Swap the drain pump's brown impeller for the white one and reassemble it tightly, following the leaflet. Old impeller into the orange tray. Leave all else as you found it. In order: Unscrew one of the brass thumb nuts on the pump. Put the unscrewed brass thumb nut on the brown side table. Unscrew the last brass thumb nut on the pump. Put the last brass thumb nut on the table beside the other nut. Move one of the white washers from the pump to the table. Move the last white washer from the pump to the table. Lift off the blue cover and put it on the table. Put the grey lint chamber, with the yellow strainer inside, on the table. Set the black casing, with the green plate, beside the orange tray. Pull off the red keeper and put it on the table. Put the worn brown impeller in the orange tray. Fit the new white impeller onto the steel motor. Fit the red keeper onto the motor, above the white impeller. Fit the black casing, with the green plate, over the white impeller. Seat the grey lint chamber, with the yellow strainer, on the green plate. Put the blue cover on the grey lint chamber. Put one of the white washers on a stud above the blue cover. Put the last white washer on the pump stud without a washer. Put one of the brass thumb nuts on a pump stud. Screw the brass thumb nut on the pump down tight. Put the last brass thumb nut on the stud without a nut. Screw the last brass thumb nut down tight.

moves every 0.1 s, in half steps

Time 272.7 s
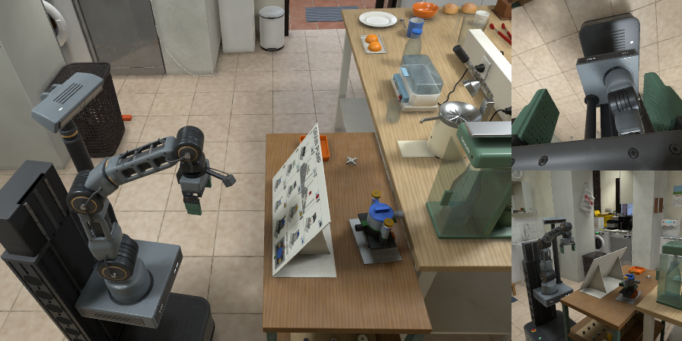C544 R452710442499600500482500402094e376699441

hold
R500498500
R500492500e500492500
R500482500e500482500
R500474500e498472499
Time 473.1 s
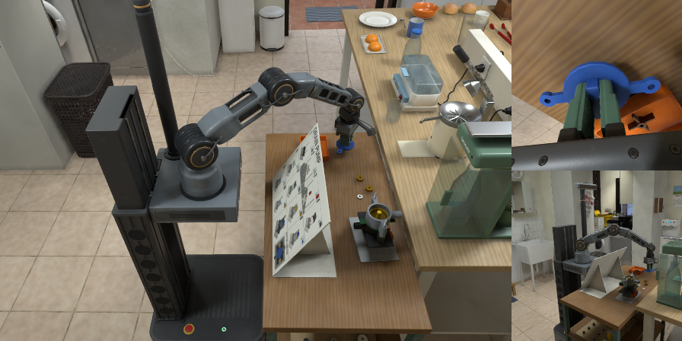C544 R577759556500600500447500415011e508670523

R507438387500482500500
R506438384499480502500
R508438382499480502500
R508438382499480502500
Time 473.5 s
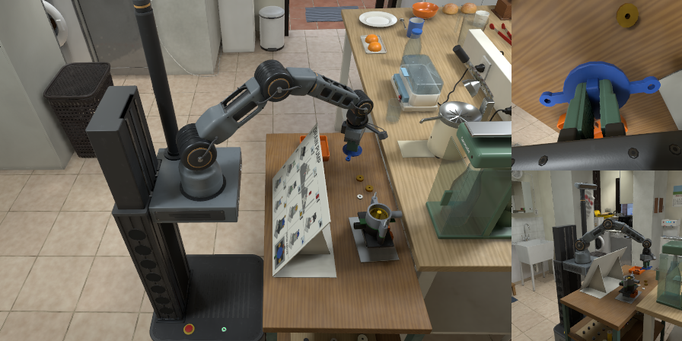C544 R578746532500600501459501409011e505657510

R508438382497480501500
R508438382498480499500
R508438382498482499500
R507442379499482502500
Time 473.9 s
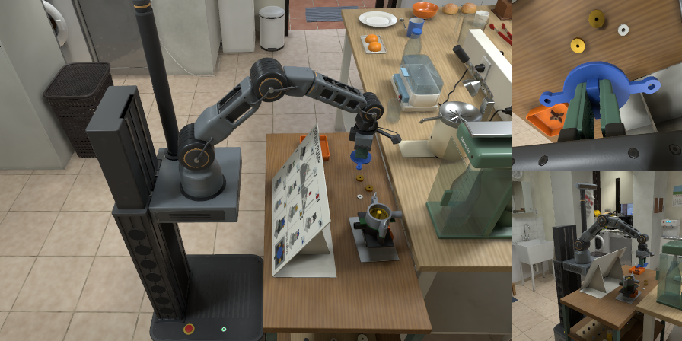C544 R580733507501600500472500404011e501650498

R507450379499480502500
R507458375500480500500
R508464370498480499500
R508474370497480501500
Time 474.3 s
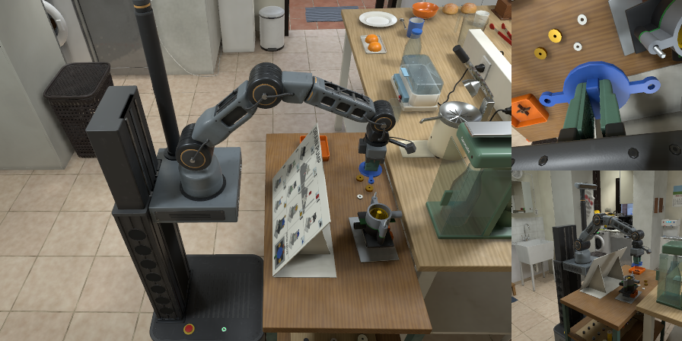C544 R581723481500600501487501401011e500648487

R508484373497480501500
R509494380500482500500
R506504395500484500500
R504522429498488499500
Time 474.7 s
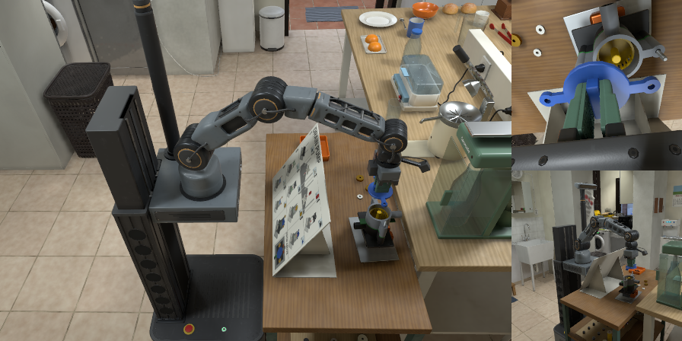C544 R582722455500600501500501400011e502653477

R502534463498492499500
R500526488
R502508497500498500500
R500500500
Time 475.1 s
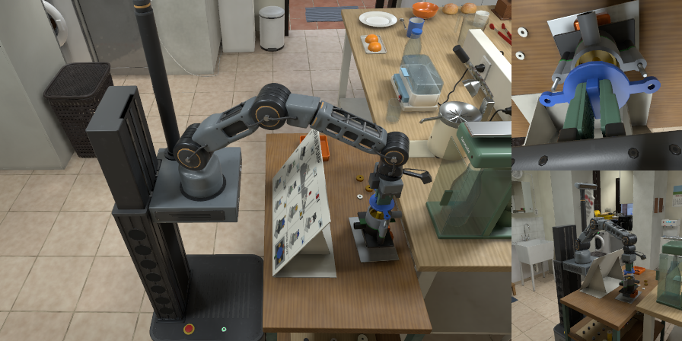C544 R583727451500600500505500400011e504656474

hold
hold
R500504500
R500508500
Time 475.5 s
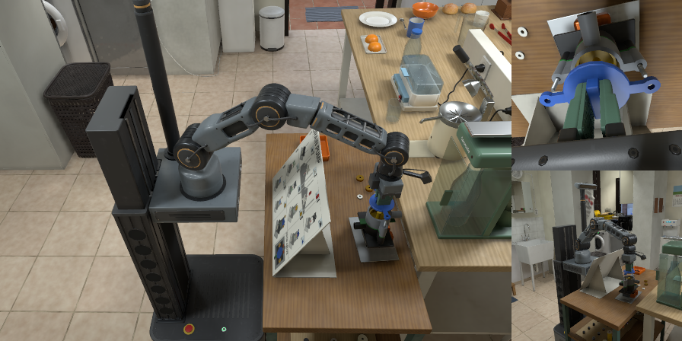C544 R583727451500600500505500400011e504656474

R500512500
R500510500
R500510500500498500500
R500510500
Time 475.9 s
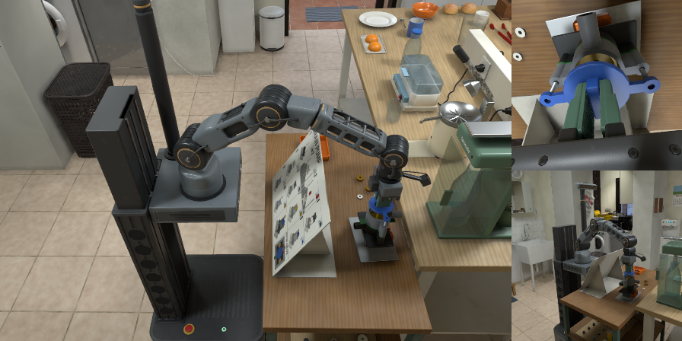C544 R583729451500600500506500400011e504656474

R500510500
R500510500
R500510500
R500510500
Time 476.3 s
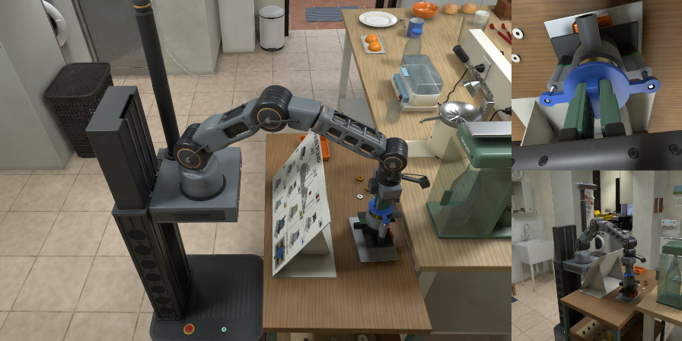C544 R583732451500600500506500400011e505657474

R500510500
R500510500
R500510500
R500510500
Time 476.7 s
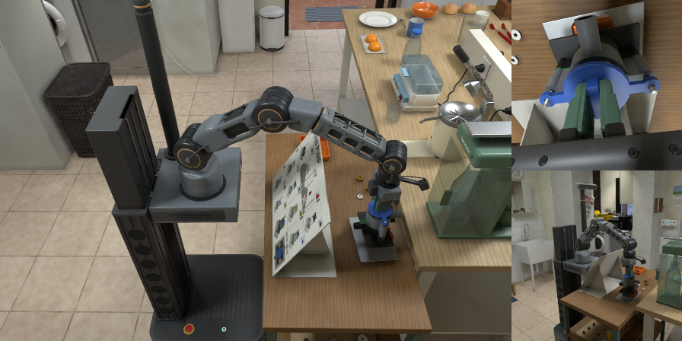C544 R583734451500600500506500400011e505658474

R500510500
R500510500
R500510500
R500510500
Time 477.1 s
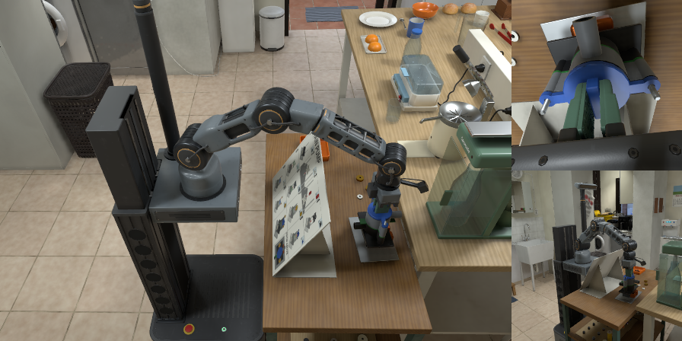C544 R583736451500600500506500400011e506658474

hold
hold
R500504500498500499515
hold
hold
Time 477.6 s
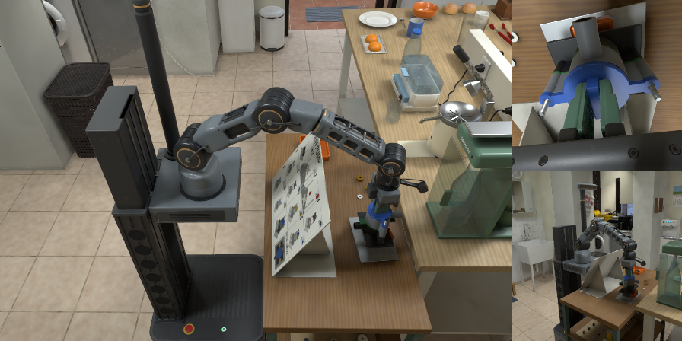C544 R583736451500600500506500400011e506658474

hold
hold
hold
hold
hold
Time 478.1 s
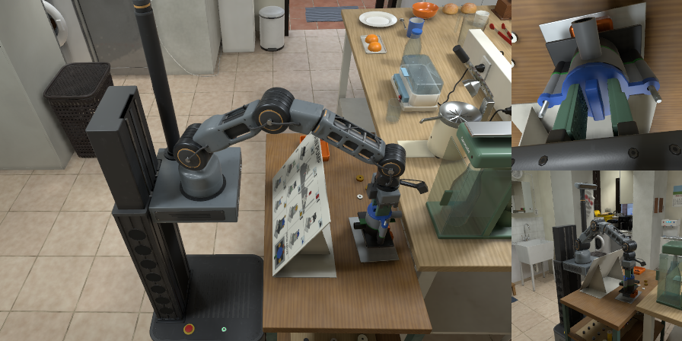C544 R583737451500600500506500400026e506658474

R500476500
R500454500500500500504
R504440505500502500500
R509446513
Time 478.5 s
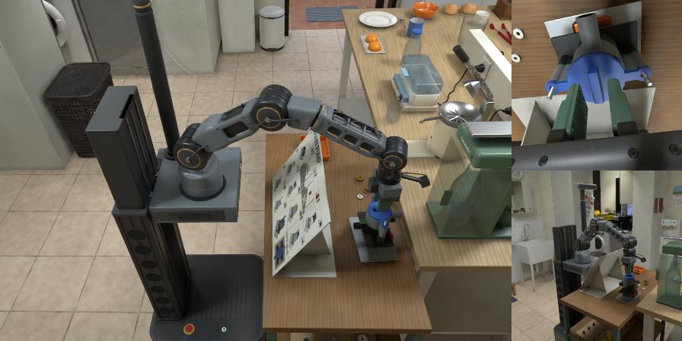C544 R583729451500600500505500400027e504656474

R527466533500504500500
R542492557500504500500
R549520580502506501500
R546542592502506501500
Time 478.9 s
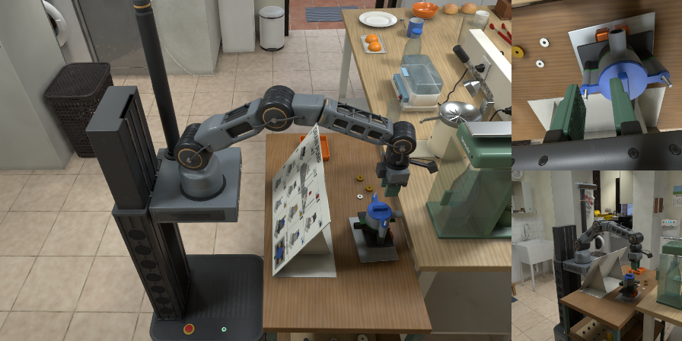C544 R591726462500600500502500400030e509661479

R531562595500506500500
R513578588500506500500
R496592578501508498500
R489600566501508498500
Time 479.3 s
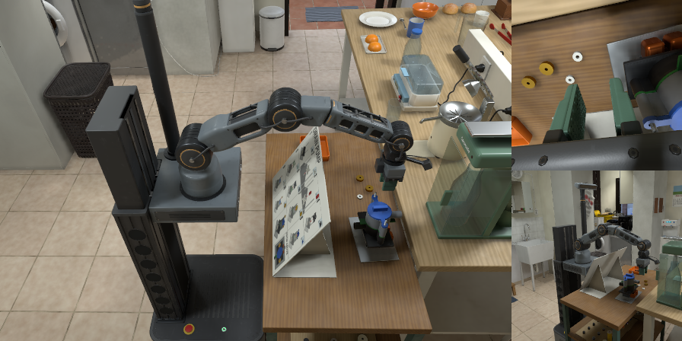C544 R594739478499600500498500400030e513667487

R491606549500506500500
R494606532500504500500
R497592517501504498500
R497566508501504498500
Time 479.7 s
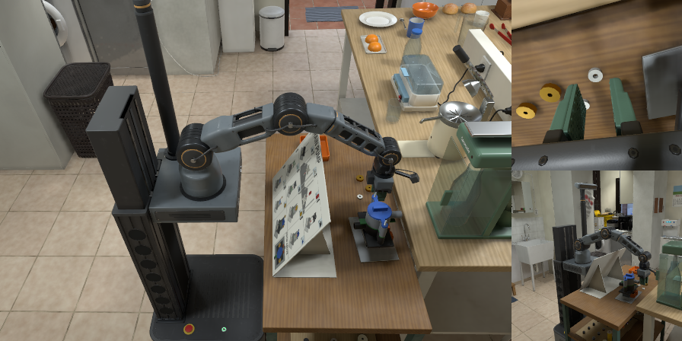C544 R593764488500600500493500400030e517674490

R499534502
hold
hold
hold
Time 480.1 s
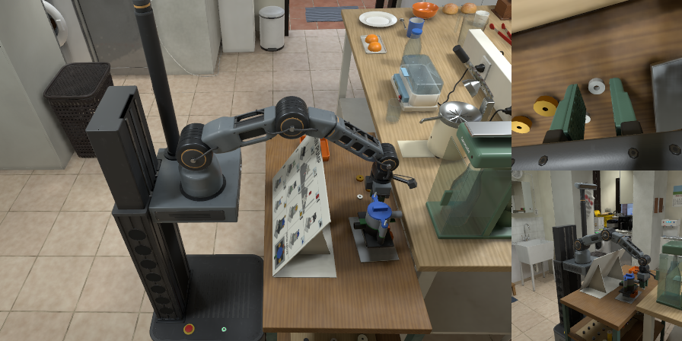C544 R592768488500600500492500400030e518677490

R500516500
R500530500500500500470
R500524500
hold
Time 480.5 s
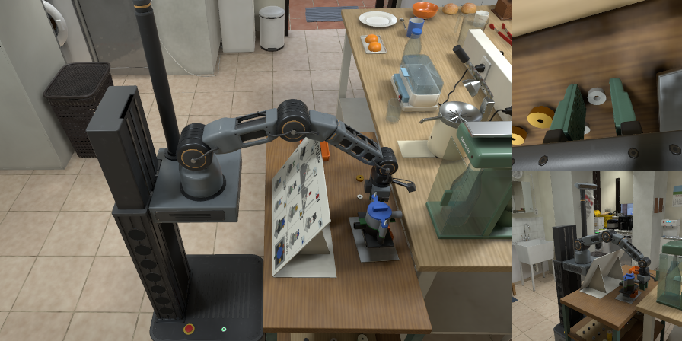C544 R592772488500600500492500400030e519679490

hold
hold
hold
hold
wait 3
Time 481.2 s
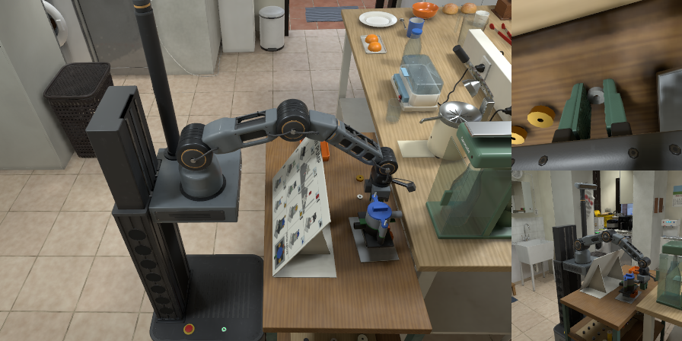C544 R592772488500600500492500400018e519679490

R500472500500484500500
R500440500500466500500
R498406499500440500500
R496390495499420502500
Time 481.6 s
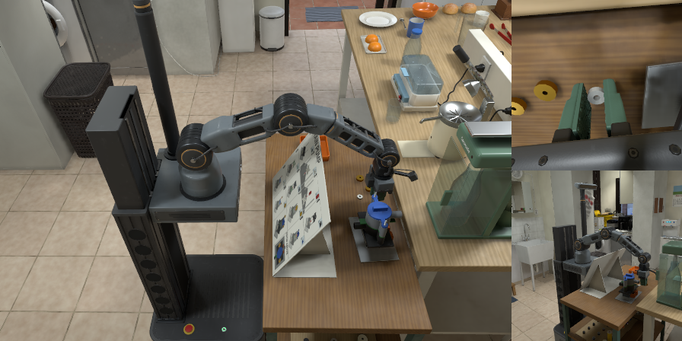C544 R592761488500600500516500401018e516672490

R492380483497406501500
R485380467497400501500
R476394447499400502500
R468406430499400502500
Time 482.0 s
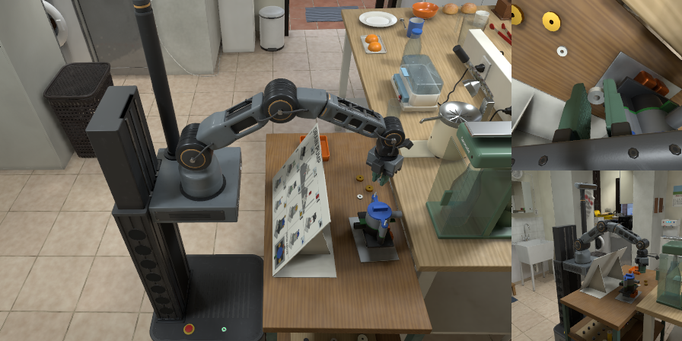C544 R589736482500600500576500436018e509659488

R464422421500408500500
R465438424500420500500
R475464442499436502500
R484490464497452501500
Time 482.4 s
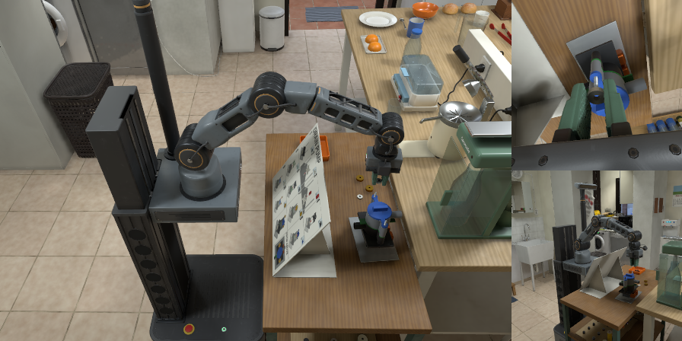C544 R583723467500600501599500489018e502651482

R492520483497470501500
R497534493500482500500
R499528497
R501512498500498500500
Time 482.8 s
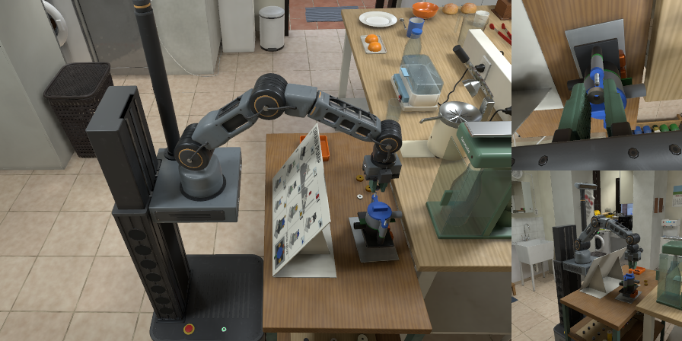C544 R582728465500600500600500505018e502652481

hold
hold
hold
R500504500
R500508500
